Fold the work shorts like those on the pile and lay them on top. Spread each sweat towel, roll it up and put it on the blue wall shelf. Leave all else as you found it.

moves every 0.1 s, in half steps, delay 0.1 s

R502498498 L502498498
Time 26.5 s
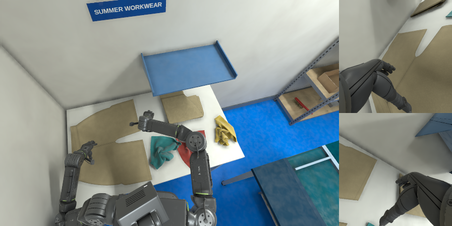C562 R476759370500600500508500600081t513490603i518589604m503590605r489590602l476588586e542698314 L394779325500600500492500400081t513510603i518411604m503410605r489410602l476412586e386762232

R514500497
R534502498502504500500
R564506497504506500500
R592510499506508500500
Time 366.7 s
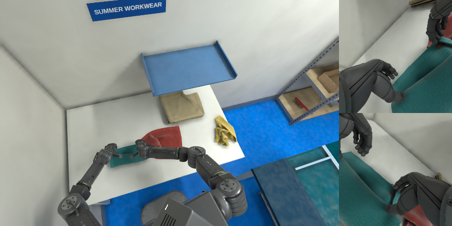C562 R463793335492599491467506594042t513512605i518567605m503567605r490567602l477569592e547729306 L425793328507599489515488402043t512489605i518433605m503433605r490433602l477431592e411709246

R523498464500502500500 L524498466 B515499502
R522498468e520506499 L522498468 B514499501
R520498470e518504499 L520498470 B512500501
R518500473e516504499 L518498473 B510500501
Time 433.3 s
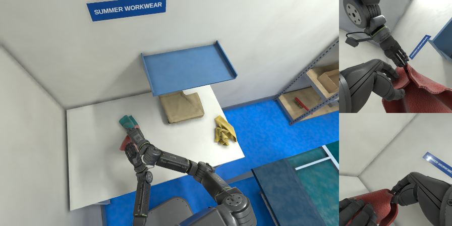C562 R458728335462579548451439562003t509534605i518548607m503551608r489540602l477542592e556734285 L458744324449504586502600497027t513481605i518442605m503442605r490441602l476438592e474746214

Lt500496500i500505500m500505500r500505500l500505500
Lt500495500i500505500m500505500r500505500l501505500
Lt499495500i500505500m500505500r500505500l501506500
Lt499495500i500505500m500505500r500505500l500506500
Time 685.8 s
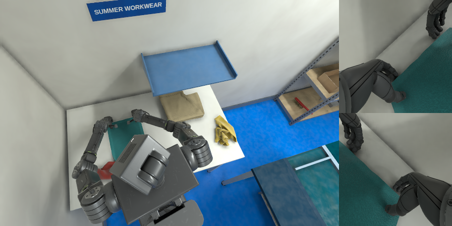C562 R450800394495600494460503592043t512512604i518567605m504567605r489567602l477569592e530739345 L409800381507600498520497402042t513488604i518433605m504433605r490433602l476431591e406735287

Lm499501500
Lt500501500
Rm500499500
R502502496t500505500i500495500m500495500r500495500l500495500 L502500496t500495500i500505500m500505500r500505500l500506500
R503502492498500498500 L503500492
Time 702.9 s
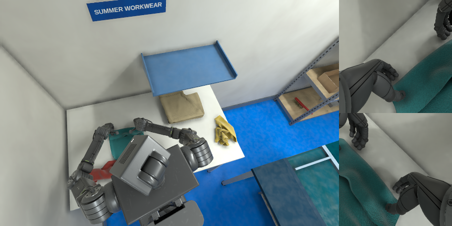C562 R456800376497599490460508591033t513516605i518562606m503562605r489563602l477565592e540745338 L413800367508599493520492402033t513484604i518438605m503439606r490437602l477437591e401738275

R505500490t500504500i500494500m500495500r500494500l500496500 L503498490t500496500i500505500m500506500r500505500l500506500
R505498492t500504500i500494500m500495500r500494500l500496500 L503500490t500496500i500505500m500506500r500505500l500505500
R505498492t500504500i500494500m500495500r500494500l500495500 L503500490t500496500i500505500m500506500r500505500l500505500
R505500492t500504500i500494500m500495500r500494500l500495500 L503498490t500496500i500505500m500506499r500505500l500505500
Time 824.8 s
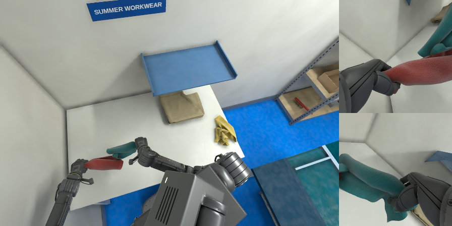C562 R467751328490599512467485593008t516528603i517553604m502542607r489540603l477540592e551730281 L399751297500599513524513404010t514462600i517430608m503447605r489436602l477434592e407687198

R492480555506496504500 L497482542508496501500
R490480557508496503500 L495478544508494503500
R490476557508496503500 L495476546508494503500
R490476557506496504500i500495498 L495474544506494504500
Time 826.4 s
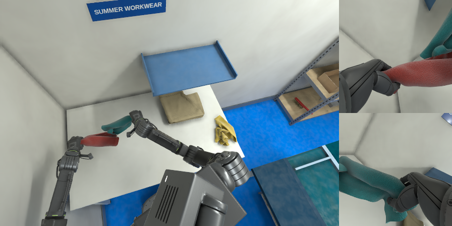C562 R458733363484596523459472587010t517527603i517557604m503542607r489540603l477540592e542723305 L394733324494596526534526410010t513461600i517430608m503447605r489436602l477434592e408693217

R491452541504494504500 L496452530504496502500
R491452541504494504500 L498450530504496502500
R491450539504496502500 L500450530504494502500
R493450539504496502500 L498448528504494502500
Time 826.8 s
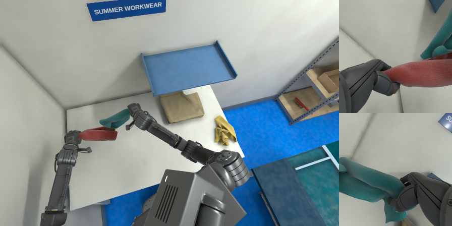C562 R456725370481595524456470585010t517527603i517557604m503542607r489540603l477540592e540719311 L393725330493596528536528411010t513461600i517430608m503447605r489436602l477434592e407692221

R493448539504496502500e485470541 L498448528504496502500
R493448537504496502500e494466553 L498448528504496502500
R493446537504496504500e500460560 L498448526504496502500
R493448537504496504500e502456562 L498448526504496502500
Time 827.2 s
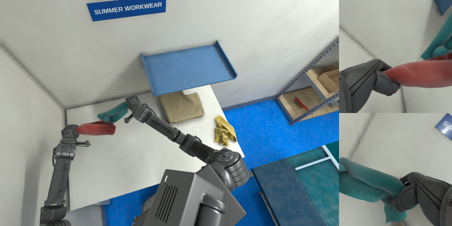C562 R454717376480595526455468583010t518527603i517557604m503542607r489540603l477540592e538714319 L392717335491595529538530413010t513461600i517430608m503447605r489436602l477434592e407691226

R493448537504496502500t497507498i500498500m501492496e504452562 L500448526502496502500
R494448534502496502500t496504499i500499500m501493496e502448558 L500448526502496502500
R494448532502496502500t496507498i500498500m501492496e500450552 L500448526502496502500
R496448532502496502500t496506499i500499500m500492496 L500448526502496502500
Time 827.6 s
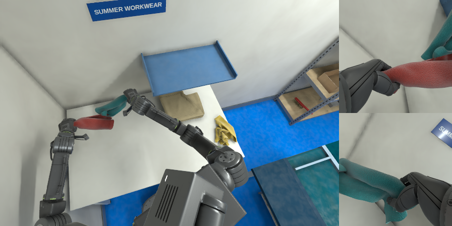C562 R452709382479594527453466582009t518527603i517556604m504542607r489539603l477540592e539706328 L391709339490595530540532414010t513461600i517430608m503447606r489436602l477434592e407688231

R496450532502496502500 L500450524502496502500
R498448532t496504499i500501500m500493496 L502448526
R500448532502498502500 L504448526502498502500e498476534
R502446530502496502500 L506446526504498502500
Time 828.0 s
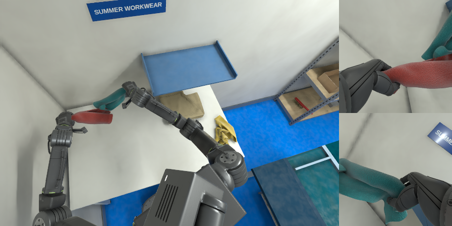C562 R451700388478594527452465580010t518527603i517557604m503541607r489539603l477540592e537700333 L391701344489594531541533415010t513461600i517430608m503447606r489436602l477434592e407685237

R504446530i500499500 L508446526504496502500
R504446530 L510446525
R506446532502498502500 L510446525
R508446529 L512446525502498500500
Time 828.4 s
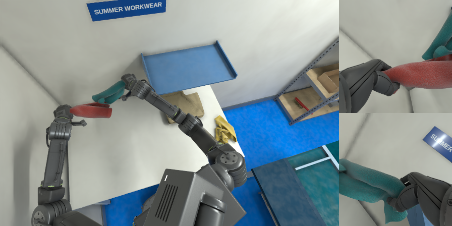C562 R452692393477593528451464579010t518527603i517556605m503541607r489539603l477540592e535695336 L392692348488594532542534416010t513461600i517430608m503447606r489436602l477434592e407682242

R510446529502498502500 L514446525
R510446529 L514446525502496502500
R512446529502498502500 L516446525
R512448529 L516446525
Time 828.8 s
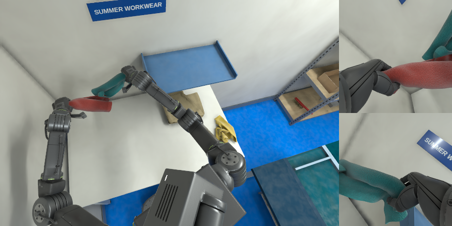C562 R453683399476593528450463579009t518527603i517556605m503541607r489539603l477540592e534689339 L393683353487594533543535417010t513461600i517430608m503447606r489436602l477434592e408678248

R514448529502498502500 L518448525
R514450529 L518448525502498502500
R516452529502498500500 L518452525
R516452529502498500500 L518452525
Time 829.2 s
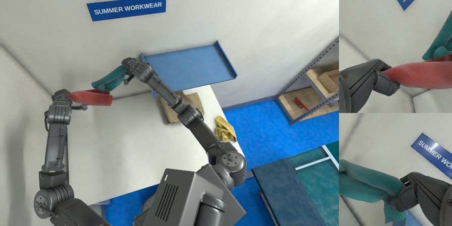C562 R454675404475593528450463578009t518527603i517556605m503541607r489539603l477540592e534683342 L396675358486593533544536417010t513461600i517430608m503447606r489436602l477434592e410673254

R518452529502498502500 L520452527502498500500
R520454529502498502500 L522454526
R524454530 L526454528502498502500
R528456530 L530456528502498502500
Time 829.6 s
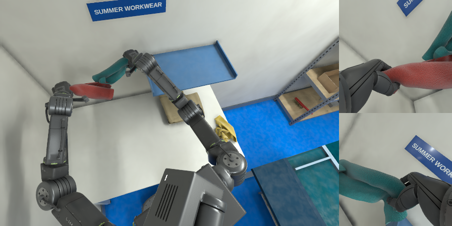C562 R457668409475592529449462577009t518527603i517556605m503541607r489539603l477540592e534678344 L399668363486593533544536418010t513461600i517430608m503447606r489436602l477434592e412669260

R530456530502498502500 L532458528
R530456530 L534458528
R530460528 L532460526
R530464526 L530464522502498502500
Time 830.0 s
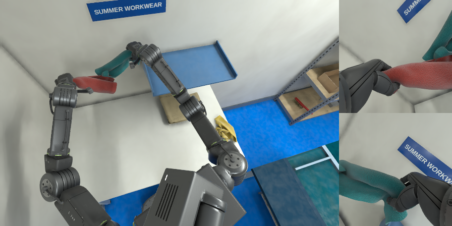C562 R462661415474592529449461576009t518527603i517556605m503541607r489539603l477540592e535672346 L404661368485593534545537418010t513461600i517430608m503447606r489436602l477434592e416664266

R526470520 L525470518
R519476513 L519478513
R513484507 L513484507502500500500
L508490503
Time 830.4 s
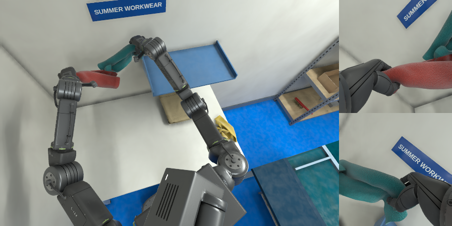C562 R465657418474592529449461576009t518527603i517556605m503541607r489539603l477540592e536669347 L407657371484593534545537419010t513461600i517430608m503447606r489436602l477434592e419661270

hold
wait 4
L502498494
R502496494
hold
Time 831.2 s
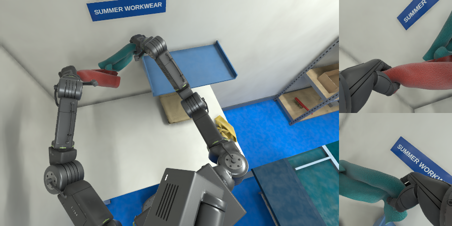C562 R465657418474592529449461576009t518527603i517556605m503541607r489539603l477540592e536669347 L407657371484593535545538419010t513461600i517430608m503447606r489436602l477434592e419661270

L502498494
R502498494
hold
hold
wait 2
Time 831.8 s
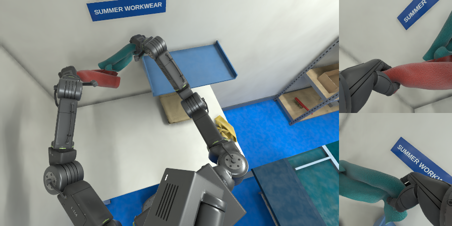C562 R465657418474592529449461576009t518527603i517556605m503541607r489539603l477540592e536669347 L407657371484593535545538419010t513461600i517430608m503447606r489436602l477434592e419661270

B500495498
B499487496
L506498500 B498477493
B497467489
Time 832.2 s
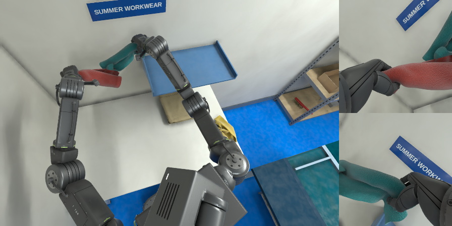C562 R470656420475592530449461577009t518527603i517556605m503541607r489539603l477540592e542669350 L412657374485593535544538419010t513461600i517430608m503447606r489436602l477434592e424661274

B496458485
B496451483
Lt502489495 B495446482
B495443481
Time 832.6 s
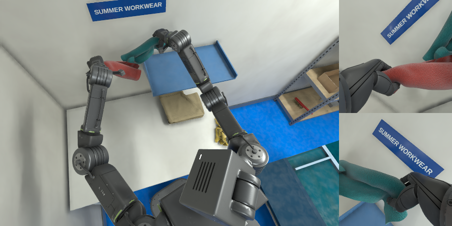C562 R500657434476592531453461579010t518526603i517556605m503541607r489539603l477540592e566669359 L440657391487593535540538416010t513461600i517430608m503447606r489436602l477434592e444661289

B494441480
Lr500501500 B494441480
B495443481
B495446482
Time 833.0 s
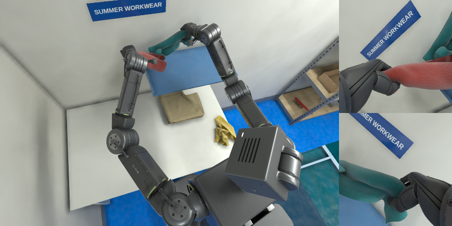C562 R535657447477592532458461582010t517526603i517556605m503541607r489539603l477540592e597669369 L472657408489593536535538414010t513461600i517429608m503447606r490436602l477434592e471661306

B496451484
B496458486
B497467488
B498476492
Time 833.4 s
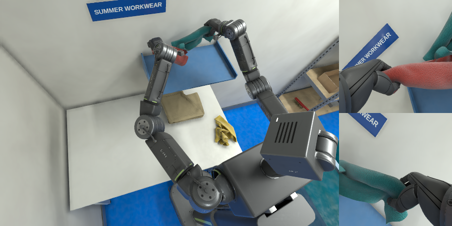C562 R563657456479592533462461584010t517526603i517556605m503541607r489539603l477540592e619669374 L498657420490593536531538413010t514461600i517429608m503447606r490436602l477434592e491661317

B499486495
hold
hold
hold
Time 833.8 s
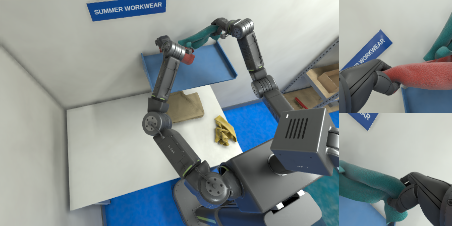C562 R567657457479592534463461584010t517526603i517556604m503541607r489539603l477540592e623669375 L501657421491593537530538412010t514461600i517429608m503447606r490436602l477434592e494661319

hold
hold
hold
hold
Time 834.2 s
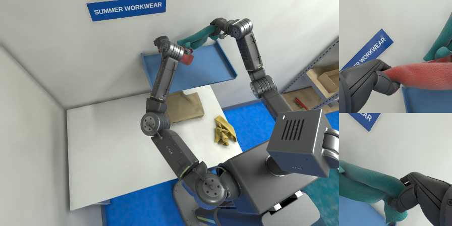C562 R566657457479592534463461584010t517526603i517556604m503541607r489539603l477540592e624669375 L501657421491593537530538412010t514461600i517429608m503447606r490436602l477434592e495661320

hold
hold
hold
hold
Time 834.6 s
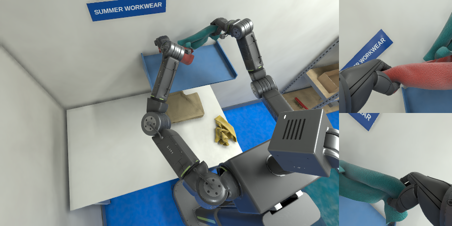C562 R566657457479592534463461584010t517526603i517556604m503541607r489539603l477540592e624669376 L501657421491593537530538412010t514461600i517429608m503447606r490436602l477434592e495661320

R502498496
hold
hold
R500500494 L500500494
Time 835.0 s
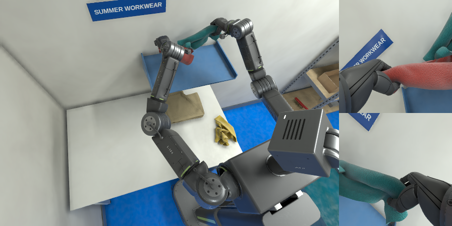C562 R567657457479592534463461584010t517526603i517556604m503541607r489539603l477540592e624669376 L501657421491593537530538412010t514461600i517429608m503447606r490436602l477434592e495661320

R500506494 L499502492
R499512492498500500500 L499508490498500498500
R499516490496500498500 L499514488496500498500
R499522488 L497522486494500498500
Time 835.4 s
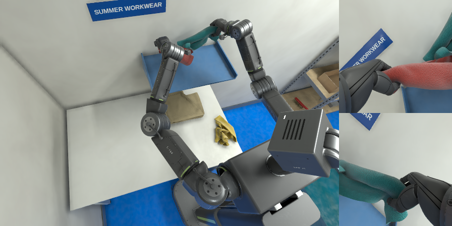C562 R566658457479592533463462584010t517526603i517556604m503541607r489539603l477540592e624670375 L501658420491593536530537412010t514461600i517429608m503447606r490436602l477434592e494662319

R499528486494498498500 L497528484494498498500
R499534488494498496500 L497534484494498498500
R499536490494498496500 L497536486494498496500
R499538492494500496500 L497536490494500496500m501509496
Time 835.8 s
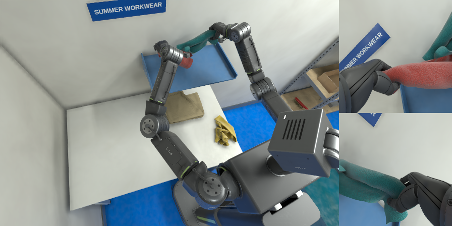C562 R566664455481594529461465585010t517526603i517556604m503541607r489539603l477540592e624673375 L500664418492594532531533411010t514461600i517429608m503447606r490436602l477434592e493665318

R500538494494500496500 L497538492492500497500
R500538496494500496500 L498538496
R498538498492500497500 L498538498494500498500t501489494
R498538500 L498538500494500498500
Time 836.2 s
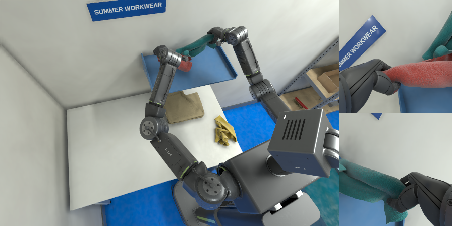C562 R566671455483595526460469587011t517525603i517556604m503541607r489539603l477540592e624675374 L500670418493596529532529410010t514461600i517429608m504447606r490436602l477434592e493668317

R498536500494500498500 L498538500492500497500
R498536504494500496500 L498536504492500497500
R499534508492500497500 L497532508492500497500
R497532514492500497500 L495532512
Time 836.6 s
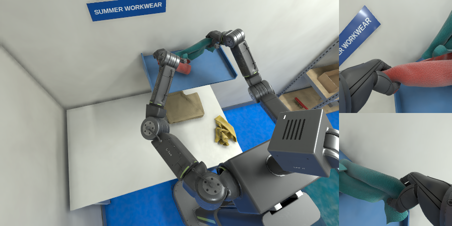C562 R565677456484596522460473588011t517525603i517556604m503541606r489539603l477540592e623676374 L499677419495597524532524409010t514461600i517429608m504447605r490436602l477434592e494669318

R495532518492500497500 L493532517494500498500
R497532518 L493532517494500498500
R497532516494500496500 L493532515494500496500
R499530514 L495530512494500496500
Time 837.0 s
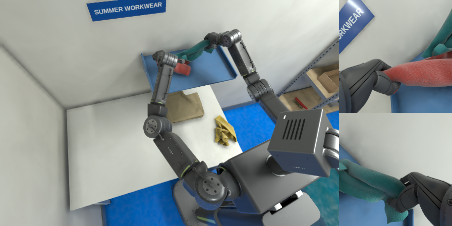C562 R564683459486597518459478589011t517525603i517556604m503541606r489539603l477540592e620674374 L498683422496598520533520408010t514461600i517430608m504447605r490436602l477434592e497669320

R499526510496500498500 L497528510
R500522506 L496522506496500500500m500509497
R500516504 L496516502
R500510502498500500500 L498510500
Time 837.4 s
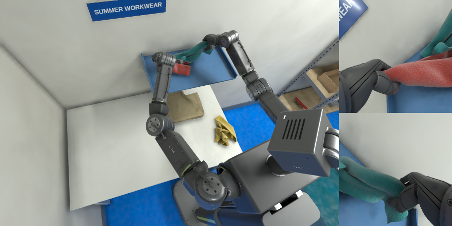C562 R564687462487598516459480589011t517525603i517556604m503541606r489539603l477540592e619673374 L497687424497598518532518407010t514461600i517430608m504447606r490436602l477434592e499669321

L500504498l500501500
hold
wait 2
R502502494 L502502494500498498500
R502508494 L499508492498498498500
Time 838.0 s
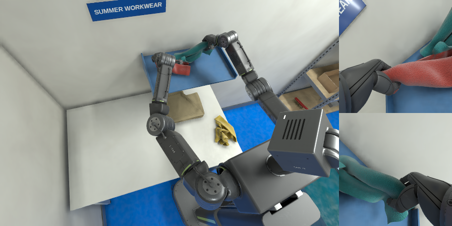C562 R564688462487598515459481589011t517525603i517556604m503541606r489539603l477540592e618672374 L497688424497598518533518407010t514461600i517430608m504447606r490436602l477435592e499669322

R504516494498500498500 L499516490t501488494
R504522494496498498500 L499522488496498498500
R504526494 L501526486
R504528494496498498500 L501528486496498498500
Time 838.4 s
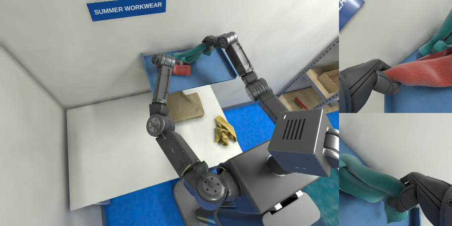C562 R564691462487598514459482589011t517525603i517556604m503541606r489539603l477540592e618673373 L497691423498599516534516407010t514461600i517430608m504447606r490436602l477435592e499671321

R504528494 L501528488
R504528494496498498500 L501528488496498498500
R504526494496498498500 L499528488
R503526492 L499528486496498498500
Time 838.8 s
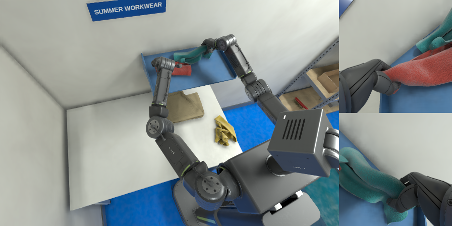C562 R565696461488599512458484589011t517525603i517556604m503541606r489539603l477540592e618675373 L497696422498599514535514407010t514461600i517430608m504447606r490436602l477435592e499674320

R503526492496498498500 L499526488
R503526492 L499526488496500498500
R504522494496500498500 L499522490496500498500
R504518494498500498500 L499518490
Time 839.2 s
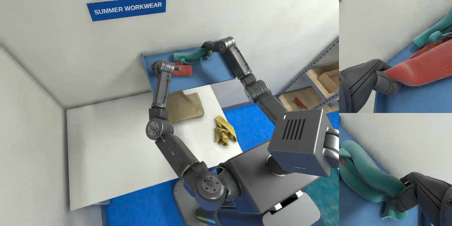C562 R565700461489599510457486589011t517525603i517556604m503541606r489539603l477540592e618676373 L497700420499599512535512407010t514461600i517430608m504447606r490436602l477435592e498676319

R504510494
hold
Rt497507498m501493497
Rt497510497i500498499
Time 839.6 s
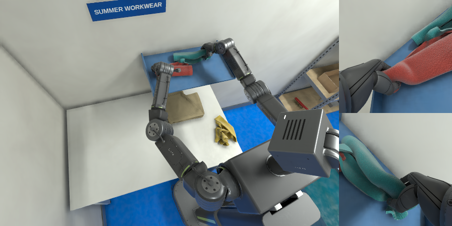C562 R565702461490599509456487589010t517525603i517556604m503541606r489539603l477540592e618676373 L497702419500599511535511407010t514461600i517429608m504447606r490436602l477435592e498677318

Rt498512496i500496499m501492496
Rt498514495i500495499m501491495
Rt498510497i500499500m500495497r500503500l499503501 Lt501492496i500500499m500506497r500499500l500499500
Rt496495502i500511502m498511501r499514502l497514503 Lt499511503i500496498m500493500r500492501l500493500
Rt495477503i500523502m498529501r499535501l497531501 Lt498533505i501490497m500479500r500485500l499486498
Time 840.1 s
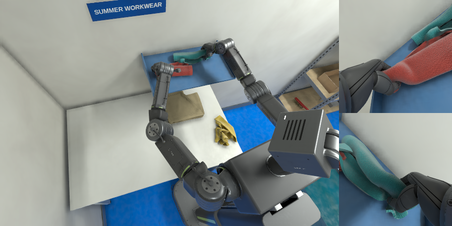C562 R565702461490599509456487589009t518527602i517554604m505542607r489541603l476542593e618676373 L497702419500599511535511407010t514461601i517430608m503447606r490436602l477434592e498677318

Rt495471502i501524501m499537499r499536499l501535496 Lt498540504i501487497m500475500r500485500l500486497
R502500496t497471499m499529497r501525497 Lt499532500i501488496m500480499r500490499
Rt498476497i500507499m499514497r502511498l502510497 Lt500515498i500492497m500490499l500496499
Rt499481496r502504499l501507497 Lt500505499i500499498
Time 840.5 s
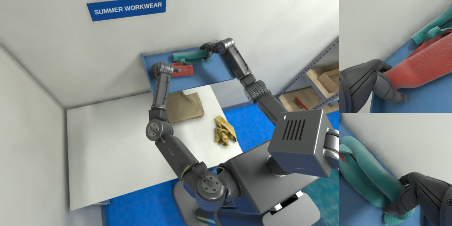C562 R565701461490599509456488589065t513502605i518580606m503579606r488578603l476576591e618676373 L497702419500599511535511407068t512500605i518419606m503421605r489420602l477419589e498677318

Li500501500
hold
Rt500498499
R502502496t500501500 L502496498
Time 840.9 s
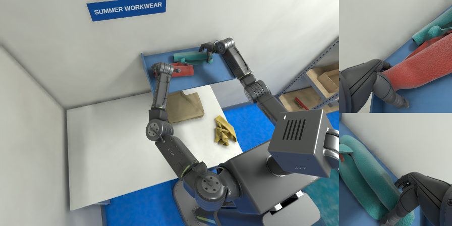C562 R565702461490599508456488589080t512488602i517581605m503581605r490581602l477579590e618676373 L497702419500599511535511407071t512503604i518419605m503419605r489419602l477418589e498677319

R504500496t500503501
Rt500505502 L502496498
Rt500506502
R502500498t500507502 L500496498
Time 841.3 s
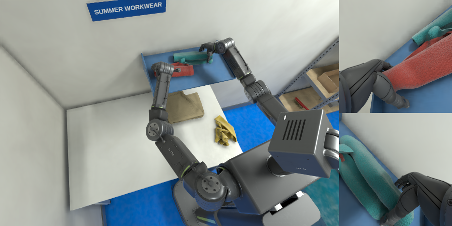C562 R565702460490599508456488589077t512491603i517581605m503581605r490581602l477580590e618676373 L497702419500599511535511407071t512503604i518419606m503419605r489419602l477418589e498677319

Rt500507501
Rt500507501
R502500498t500506501
Rt500505501 L502496496
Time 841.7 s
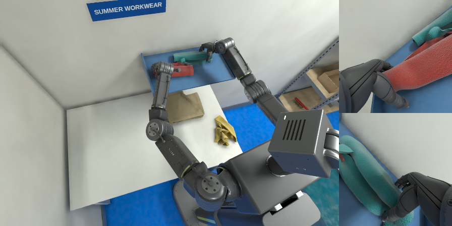C562 R565701461490599508456488589071t512497604i517581605m503581605r490581602l477580590e618675373 L497702419500599511535510407071t512503604i518419606m503419605r489419602l477418589e498676319

R502498496
hold
hold
R502496496 L502494498
R502488496t501500500 L502488498e500486506
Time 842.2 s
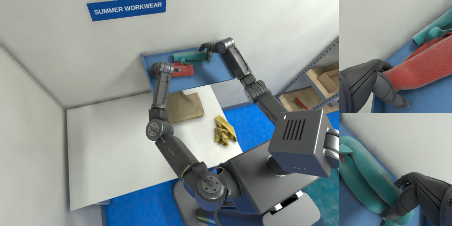C562 R565701461490599509456488589068t512500605i517581605m503581605r490581602l477580590e618676373 L497701419500599511535510407071t512503604i518419606m503419605r489419602l477418589e498676319

R502480496 L502478498
R502470496t500499500 L500468496
R502462496t500498500 L500462494
R502458494502500502500 L502458494504500502500
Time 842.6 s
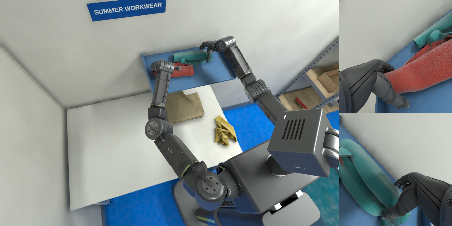C562 R565697461490599509457488589069t513499605i517581605m503581605r490581602l477581590e618674373 L497697420500599511536510407071t512503604i518419606m503419605r489419602l477418589e497674319

R501456492504500502500 L504458494506500504500
R503458490506500504500 L503460492508500503500
R503462490506500504500 L503464490508500503500
R503470490506500504500 L501470490508500503500
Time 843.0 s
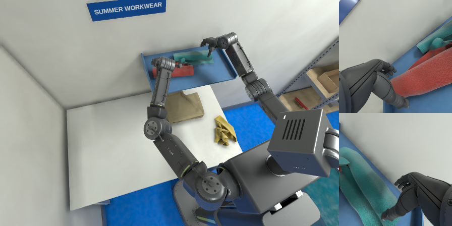C562 R565691460488599511457484589071t513498605i517581605m503581605r490581602l477581590e619674374 L497690419498599515535515408071t512503604i518419606m503419605r489419602l477418589e496672318

R503478492 L501478492
hold
hold
hold
